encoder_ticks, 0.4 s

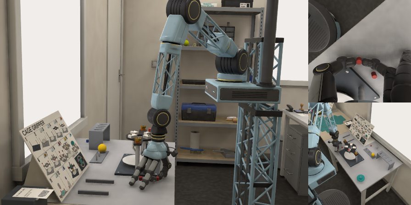R joints -49 59 -4 113 26 8 -25, 452 395 4, 0 0 -100, 70 72 0, 12, tips 0 -20 157, 30 121 160, 0 15 159, -30 121 160. Torso joints 650. Base. Camera 515 1873 574, -3 -99 -15, -100 2 3
1492,2719,2001,3337,2339,2143,1769,12,0,-20,157,30,121,160,0,15,159,-30,121,160,650,0,0,2048

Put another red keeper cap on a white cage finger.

1472,2616,1967,3386,2324,2201,1784,0,0,-4,148,30,110,169,0,-10,144,-30,110,168,650,0,0,2048
